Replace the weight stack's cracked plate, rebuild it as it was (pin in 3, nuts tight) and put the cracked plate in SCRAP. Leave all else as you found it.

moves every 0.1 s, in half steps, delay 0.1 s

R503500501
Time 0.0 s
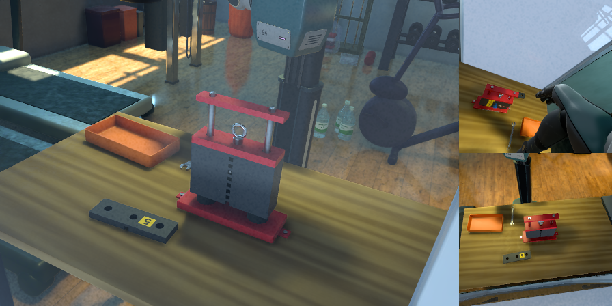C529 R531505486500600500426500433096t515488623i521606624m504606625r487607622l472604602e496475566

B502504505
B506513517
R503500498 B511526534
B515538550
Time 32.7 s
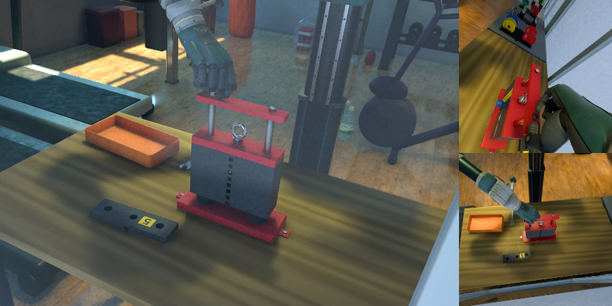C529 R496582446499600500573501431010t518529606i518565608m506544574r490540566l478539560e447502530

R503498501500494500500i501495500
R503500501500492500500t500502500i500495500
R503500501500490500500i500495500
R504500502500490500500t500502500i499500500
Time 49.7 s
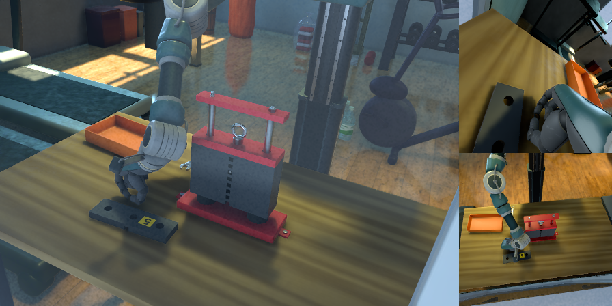C529 R453650446500600500426500567002t518534606i518558608m506545562r490542556l478541551e480550494

R503500501
hold
hold
R503500501
R503502501
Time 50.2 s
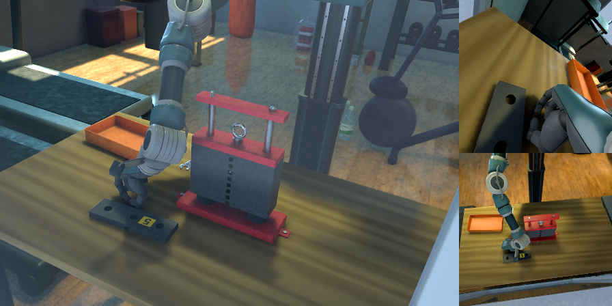C529 R453652446500600500426500567002t518534606i518558608m506545562r490542556l478541551e482551493

hold
hold
Rt500504499i501495498r500501500
Rt500501499i500498499
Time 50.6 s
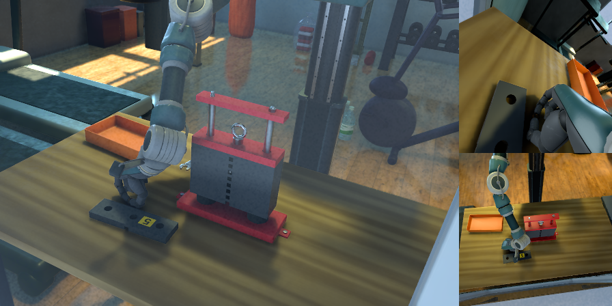C529 R453652446500600500426500567002t518534606i518557607m506545562r490542556l478541551e482551493

Rt500499500i500501500r500499500
Rr500499500
Rt500498500i500502500
R502500503t500497500i500503500
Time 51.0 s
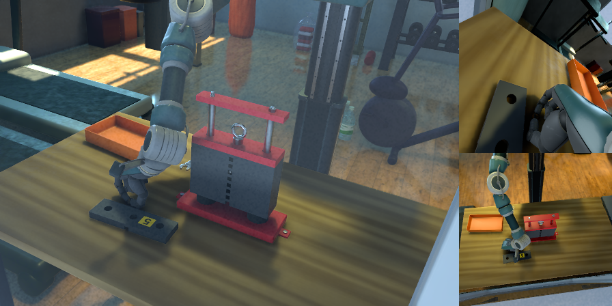C529 R453652446500600500426500567004t518533606i518559607m506545562r490542556l478541551e482551493

Rt500494501i499507501m500499502r500500501l500499501
Rt500494501i499508501m500499506r500498503l501498503
Rt499494501i498508501r500499506l501498505
Rt499496500m500500506r500499504l500500504
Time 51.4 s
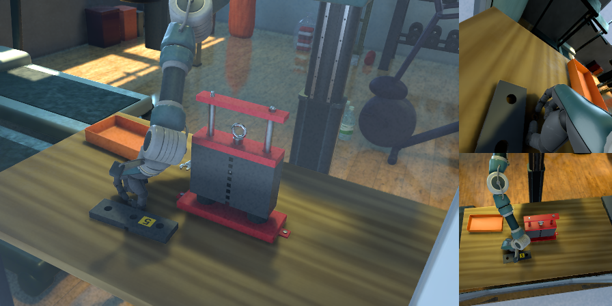C529 R453652446500600500426500567010t518528606i518564607m506544565r490541558l478540552e482551493

R504498502m500500506r500500503l500500503
R504484502t500500499i500501501m500500506r500500505l500500504
R503466501500504500500t500504499i500497500m500500502r500500503l501499502
R506440499500514500500t501507498i501494498m500500497r500501499l500500499
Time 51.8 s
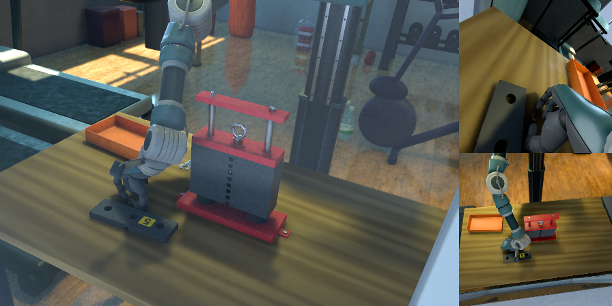C529 R453651446500600500426500567016t517525606i517568608m506544573r490540563l478539557e481551493

R512420497500526500500t500507499i501494498m500500497r500500497l501500497
R520396494500538500500t500498501i500501501m500500502r500500502l500500501
R524378492500550500500t500498501i500500501m500500503r500500502
R526368493500560500500t500497501i499503501r500500502l500500502
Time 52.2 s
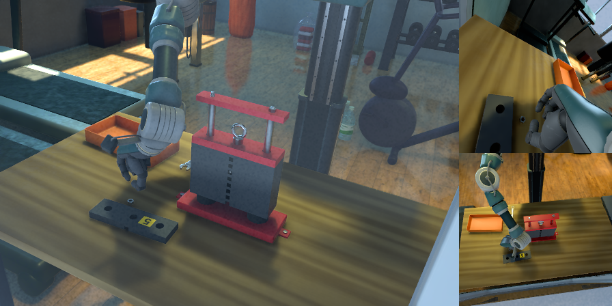C529 R456632445499600499443500582009t517530605i518564607m507544573r490540564l479539558e471539495

R529368494502566499500m500500501r500500501l500500501
R536368494502572499500e486444492
R541368493502578499500e486424485
R550370492501586497500e484408489
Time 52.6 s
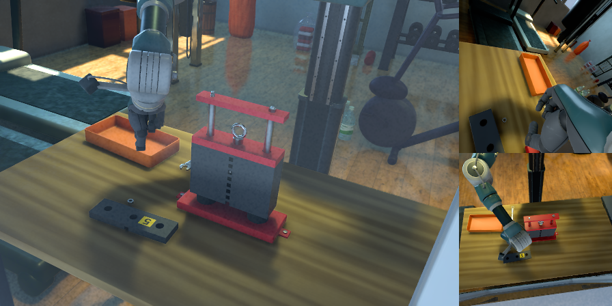C529 R461608443499600499482500598012t517528606i517566607m507544574r490540566l479539559e468530495

R558376492499594498500e481406500
R573390492499604498500e476432518
R587410492501612497500e470462538
R602436490501614497500
